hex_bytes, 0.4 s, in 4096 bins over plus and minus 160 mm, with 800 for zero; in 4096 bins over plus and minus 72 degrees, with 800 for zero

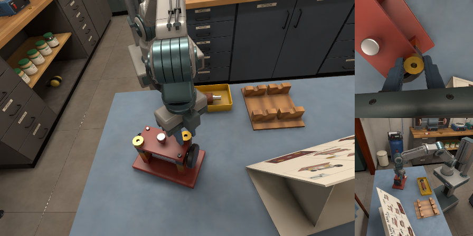R -30 412 272, 0 100 -1, 80 0 60, 29. Camera 548, -10 77 63, 99 12 0

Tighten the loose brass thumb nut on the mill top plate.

8137F37E580D80D40FA57
